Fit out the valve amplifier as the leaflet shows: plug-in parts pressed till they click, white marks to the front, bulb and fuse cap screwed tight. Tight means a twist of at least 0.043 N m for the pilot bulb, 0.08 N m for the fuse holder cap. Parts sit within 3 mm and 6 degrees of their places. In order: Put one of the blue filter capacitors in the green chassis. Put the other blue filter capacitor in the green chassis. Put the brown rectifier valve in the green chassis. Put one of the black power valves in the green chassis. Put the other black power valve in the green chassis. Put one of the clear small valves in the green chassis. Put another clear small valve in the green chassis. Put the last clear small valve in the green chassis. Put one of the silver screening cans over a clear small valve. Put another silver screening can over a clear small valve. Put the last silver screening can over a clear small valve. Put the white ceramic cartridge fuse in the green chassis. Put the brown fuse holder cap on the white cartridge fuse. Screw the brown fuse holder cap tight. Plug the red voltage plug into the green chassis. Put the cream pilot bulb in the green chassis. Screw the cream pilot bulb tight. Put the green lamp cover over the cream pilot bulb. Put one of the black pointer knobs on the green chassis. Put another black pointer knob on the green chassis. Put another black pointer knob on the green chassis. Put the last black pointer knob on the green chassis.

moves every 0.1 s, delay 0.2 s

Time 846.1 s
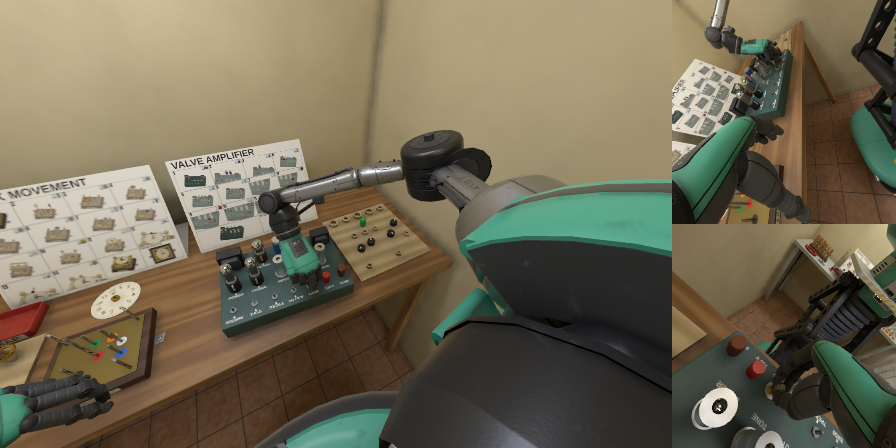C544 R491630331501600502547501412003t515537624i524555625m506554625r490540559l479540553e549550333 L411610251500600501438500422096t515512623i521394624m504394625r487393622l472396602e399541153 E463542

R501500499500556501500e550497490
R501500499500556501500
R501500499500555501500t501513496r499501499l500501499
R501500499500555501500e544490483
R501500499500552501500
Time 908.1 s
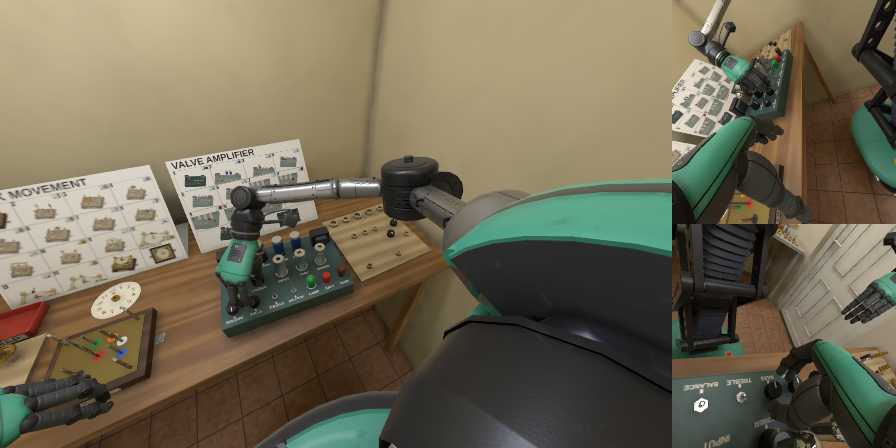C544 R459623319502600497473498404034t515522624i524572625m506571625r490541565l478539559e540558331 L411610251500600501438500422096t515512623i521394624m504394625r487393622l472396602e399541153 E463542

R551492536500532501500
R553498538500534500500e567487485
R553500538500534500500e562484480
R552500537500534500500
R553501537500534500500
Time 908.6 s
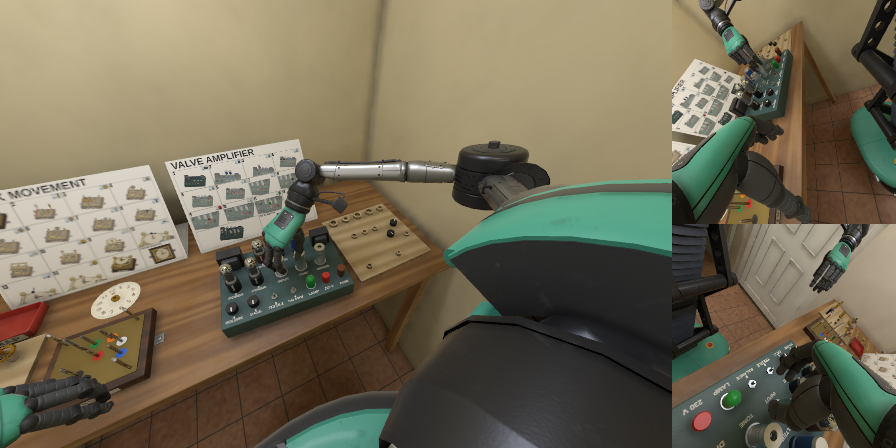C544 R481615335500600498429498430034t515522624i524572625m506571625r490541566l479539559e572551328 L411610251500600501438500422096t515512623i521394624m504394625r487393622l472396602e399541153 E463542

R553500538500534499500
R553500538500534499500
R553500538501534499500
R553501538501533499500
R553500538500533500500
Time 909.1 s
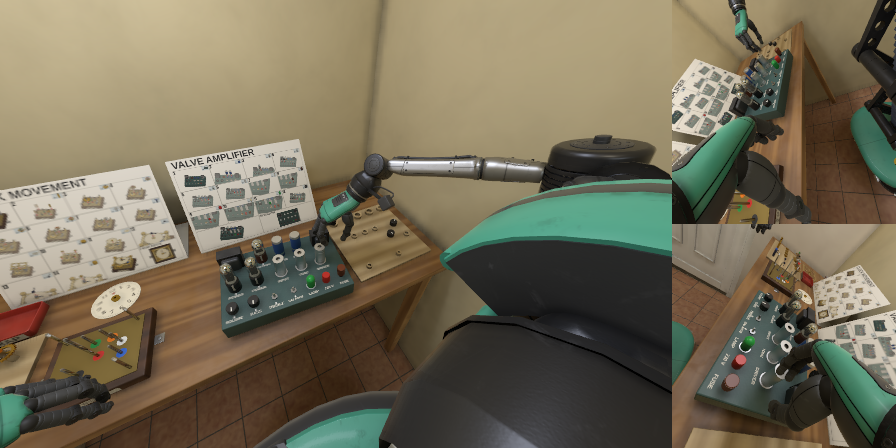C544 R509615355499600498401499484034t515522624i524572625m506571625r490541566l479539560e597544315 L411610251500600501438500422096t515512623i521394624m504394625r487393622l472396602e399541153 E463542

R553500538500534499500
R552501538501534499500
R552503538501534499500
R549511535500533499500
R544523532500532499500
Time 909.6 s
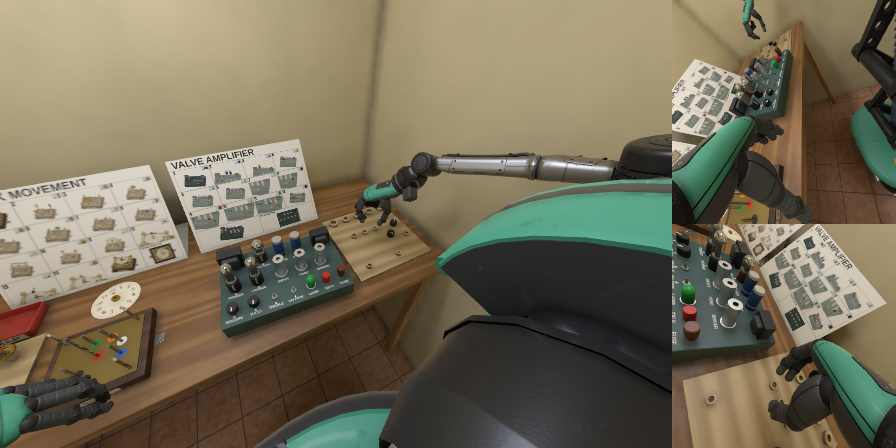C544 R537615375499600500410500544034t515522624i524572625m506571625r490541566l479539560e607538304 L411610251500600501438500422096t515512623i521394624m504394625r487393622l472396602e399541153 E463542

R533535524501527499500
R519542514501520499500
R507541506500512499500
R501535501500505499500
R499525499
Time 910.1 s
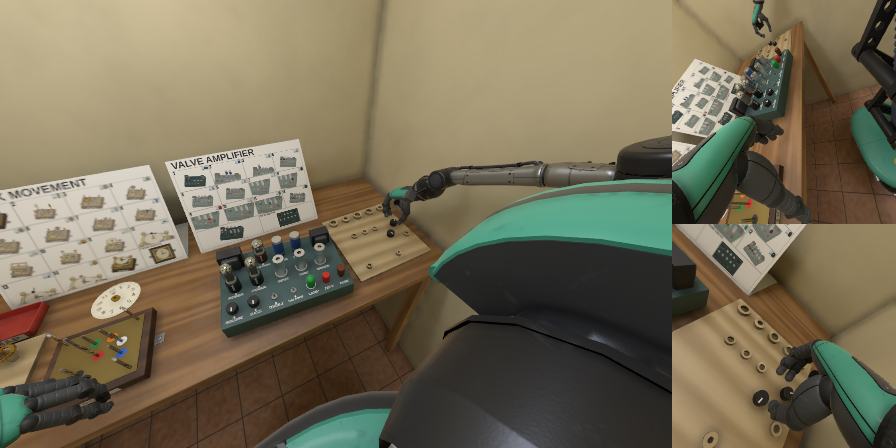C544 R557628389500600500443500582034t515522624i524572625m506571625r490541566l479539560e606539305 L411610251500600501438500422096t515512623i521394624m504394625r487393622l472396602e399541153 E463542

R500512500
hold
hold
hold
R499503500500501499500
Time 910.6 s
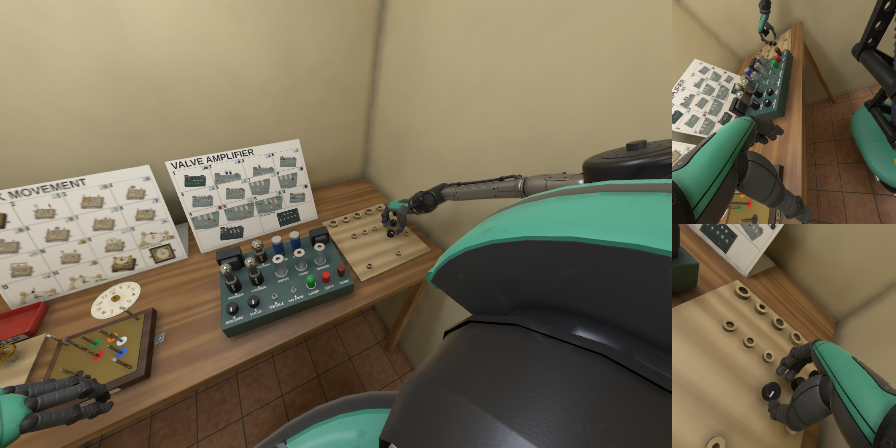C544 R558639389501600500447500585034t515522624i524572625m506571625r490541566l479539560e603542309 L411610251500600501438500422096t515512623i521394624m504394625r487393622l472396602e399541153 E463542

R499508501
R500513500
R500515500
R500510500
hold
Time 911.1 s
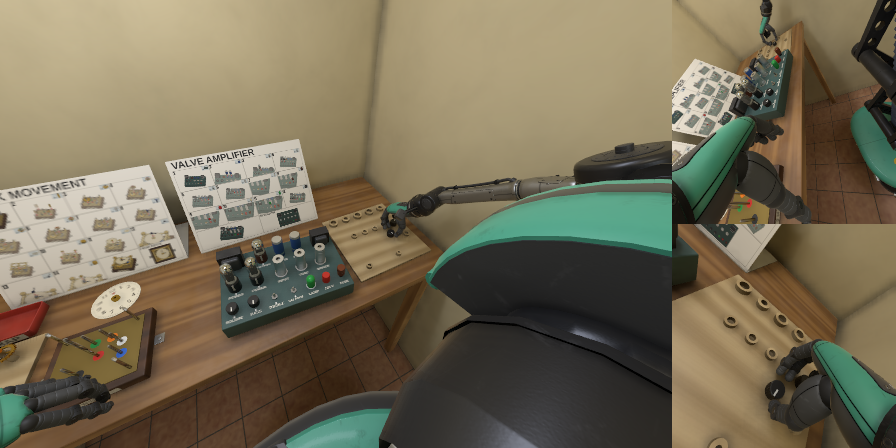C544 R558643389502600500448501585034t515522624i524572625m506571625r490541566l479539560e602544310 L411610251500600501438500422096t515512623i521394624m504394625r487393622l472396602e399541153 E463542

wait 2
Rt500504500i500495500m500495500
Rt500510500i500489500m500490500
Rt500503500i499499500m500499500
Rt501511498i499495499m500496499r500500498l500500498
Rt502521493i498491497m500491496r500500497
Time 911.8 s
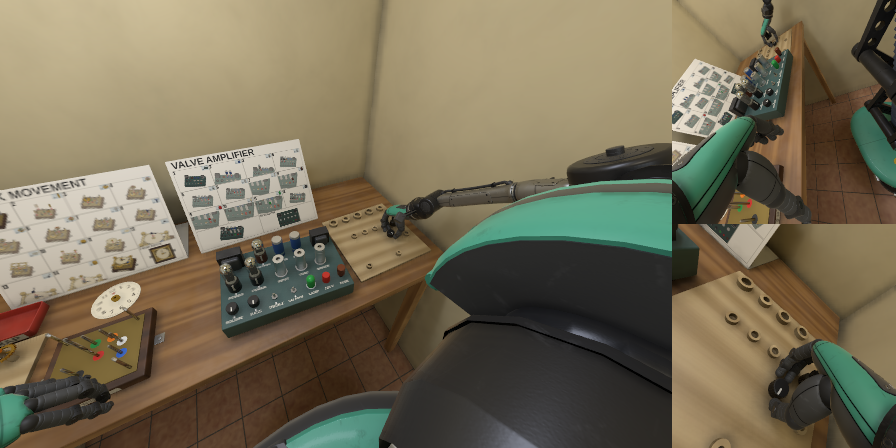C544 R558644389502600500448501585025t515526624i524567625m506566625r490541566l479539560e602545310 L411610251500600501438500422096t515512623i521394624m504394625r487393622l472396602e399541153 E463542

Rt502525491i498486496m500487495r500500497l501500497
R499496499r500500497
R497489498t502523492i499487496m500487495r500500497l501501498
R492482494r500500497l500500498
R485479488m499488495r500500497l500500498
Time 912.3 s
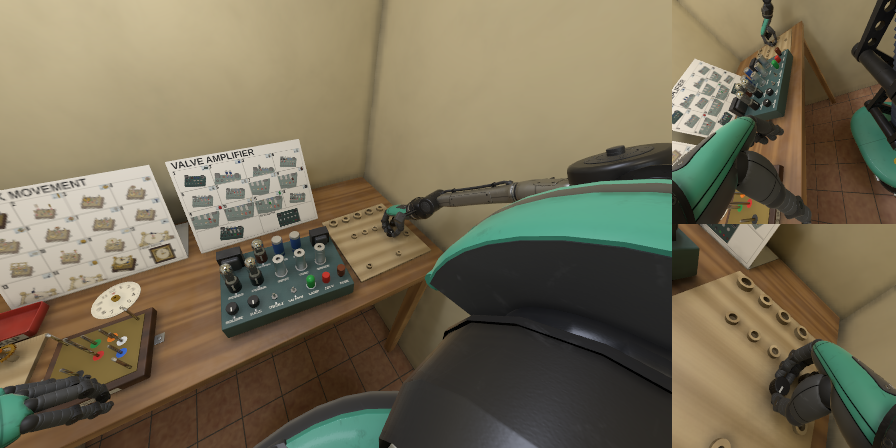C544 R558644389502600500448501585017t515532623i523564625m506564624r490540562l479539556e602545310 L411610251500600501438500422096t515512623i521394624m504394625r487393622l472396602e399541153 E463542

R476478481t503524491l500500498
R468478475500499500500i497488496r500501497l500501498
R460478470
R455478466500499500500
R453478464500499500500t504523491i498487496r500501499l500501499
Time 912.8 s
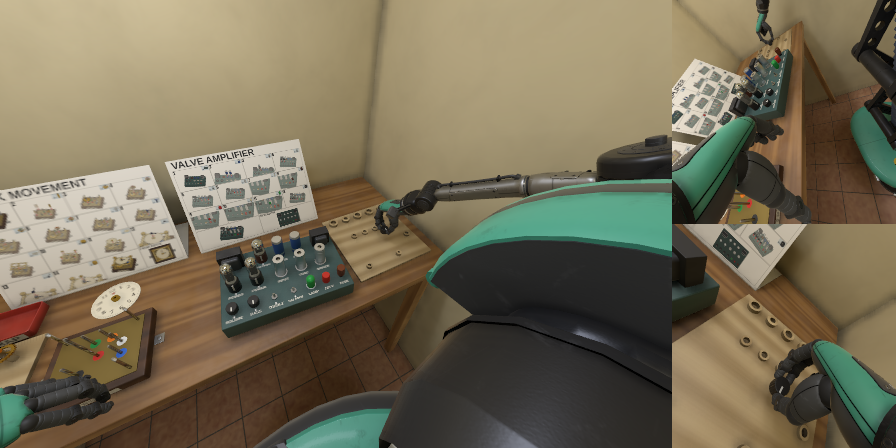C544 R548634382502600501448500585017t514532623i524564625m505564624r490541558l479540553e605540306 L411610251500600501438500422096t515512623i521394624m504394625r487393622l472396602e399541153 E463542

R452478463
R451478463499498501500
R451478463r500501499
R451478463499498500500
R451477463
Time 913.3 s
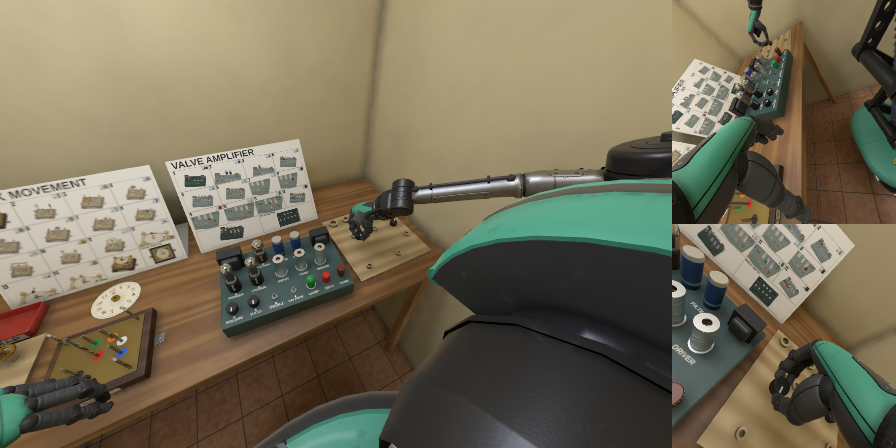C544 R523622364501600501446499584017t515532623i524564625m505564624r490542556l478541551e605539307 L411610251500600501438500422096t515512623i521394624m504394625r487393622l472396602e399541153 E463542

R451478463e476511524
R452478463500499500500
R451476464500498500500
R452478462
R451482462500498500500
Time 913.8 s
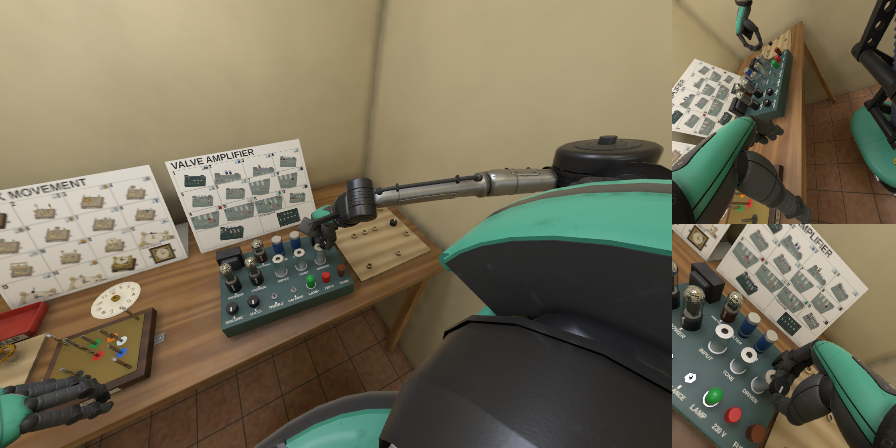C544 R497610345501600501445499583017t515532623i524564625m505564624r490543556l478541551e595545317 L411610251500600501438500422096t515512623i521394624m504394625r487393622l472396602e399541153 E463542

R450489462
R456505467500498500500
R468527476e458519508
R482542485e475518502
R493544494500499500500
